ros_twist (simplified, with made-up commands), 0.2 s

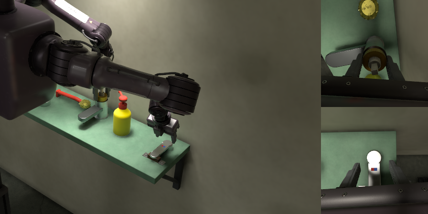R 491 -315 69, 43 3 -90, 7 -100 0, 60. L 520 33 101, 0 0 -100, 95 -31 0, 47. Base. Camera -604 -906 971, 74 42 -53, 55 -83 9

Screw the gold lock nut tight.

right_twist: {linear: {x: 0.000, y: 0.000, z: 0.000}, angular: {x: 0.00, y: 0.00, z: 0.00}}
right_gripper: {position: 0.060}
left_twist: {linear: {x: 0.000, y: 0.000, z: 0.000}, angular: {x: -0.01, y: 0.00, z: 0.03}}
left_gripper: {position: 0.062}
cmd_vel: {linear: {x: 0.000, y: 0.000}, angular: {z: 0.00}}
